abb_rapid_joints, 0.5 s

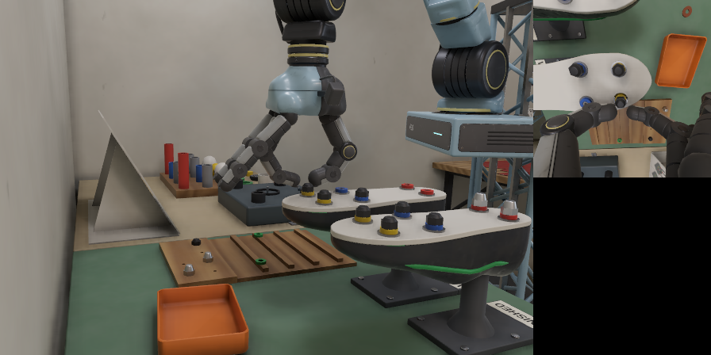R joints -38 33 14 106 -12 42 41, 487 478 182, 0 -1 -100, 96 29 0, 14, tips 0 -20 158, 30 125 157, 0 17 160, -30 122 159. Torso joints 541. Camera 526 1162 316, 2 -98 -18, -100 -3 1
MoveAbsJ [-37.8,33.3,13.6,106.3,-11.6,41.9,41.1], vmax, fine, tool0;
g_MoveTo 13.5;
Set_thumb [0.0,-19.9,158.1];
Set_index [30.3,124.8,156.7];
Set_middle [0.0,16.9,159.9];
Set_ring [-30.3,122.3,159.2];
Set_torso [540.6];

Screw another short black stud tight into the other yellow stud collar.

MoveAbsJ [-31.5,35.3,23.3,105.2,-19.6,43.5,13.4], vmax, fine, tool0;
g_MoveTo 9.5;
Set_thumb [0.0,-19.0,157.3];
Set_index [30.3,124.2,156.4];
Set_middle [0.0,11.9,159.9];
Set_ring [-30.3,124.3,157.2];
